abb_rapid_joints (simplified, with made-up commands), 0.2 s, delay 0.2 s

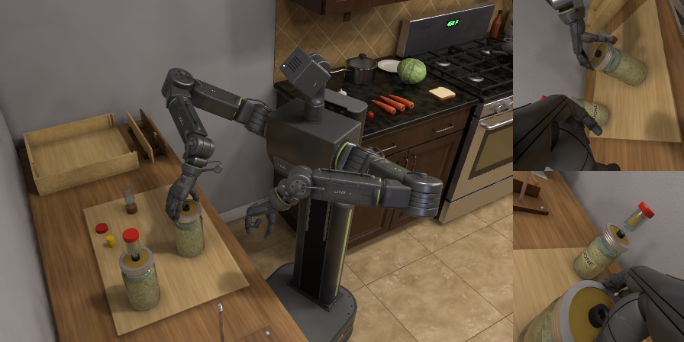R joints 130 48 -124 125 73 -59 75, 489 -153 1080, 0 0 -100, 99 11 0, 81, tips 12 -13 102, 17 91 103, 3 90 104, -11 86 102, -24 85 87. L joints 126 54 -109 121 100 -50 -9, 470 119 1144, 31 11 -95, -33 94 0, 24, tips 13 -14 104, 13 -65 106, 6 -36 62, -8 -34 55, -18 -33 50. Torso joints 737. Camera 1142 681 2004, -61 -52 -60, -65 76 1
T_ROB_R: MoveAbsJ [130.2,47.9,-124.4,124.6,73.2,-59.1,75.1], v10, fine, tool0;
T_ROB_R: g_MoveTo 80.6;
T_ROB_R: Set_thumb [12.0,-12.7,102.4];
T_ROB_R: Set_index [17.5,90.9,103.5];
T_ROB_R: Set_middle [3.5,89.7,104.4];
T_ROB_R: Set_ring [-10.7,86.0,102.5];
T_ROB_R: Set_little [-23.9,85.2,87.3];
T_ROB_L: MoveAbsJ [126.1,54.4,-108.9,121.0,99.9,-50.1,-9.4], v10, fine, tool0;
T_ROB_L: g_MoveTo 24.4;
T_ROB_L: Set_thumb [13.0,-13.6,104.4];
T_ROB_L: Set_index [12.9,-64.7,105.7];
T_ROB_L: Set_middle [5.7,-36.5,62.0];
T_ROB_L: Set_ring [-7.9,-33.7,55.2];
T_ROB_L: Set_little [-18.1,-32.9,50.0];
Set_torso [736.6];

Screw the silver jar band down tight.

T_ROB_R: MoveAbsJ [129.6,42.4,-124.3,124.3,72.0,-68.4,94.0], v150, fine, tool0;
T_ROB_R: g_MoveTo 75.7;
T_ROB_R: Set_thumb [13.9,-3.3,105.5];
T_ROB_R: Set_index [17.4,86.0,105.5];
T_ROB_R: Set_middle [3.5,89.1,105.2];
T_ROB_R: Set_ring [-10.6,86.9,101.7];
T_ROB_L: MoveAbsJ [126.1,54.2,-108.9,120.7,100.1,-50.1,-9.6], v10, fine, tool0;
T_ROB_L: g_MoveTo 24.2;
T_ROB_L: Set_thumb [12.8,-13.9,104.4];
T_ROB_L: Set_index [13.0,-64.8,105.7];
T_ROB_L: Set_middle [5.7,-36.6,61.5];
T_ROB_L: Set_ring [-8.0,-33.6,54.6];
T_ROB_L: Set_little [-18.0,-32.9,50.1];
Set_torso [735.8];
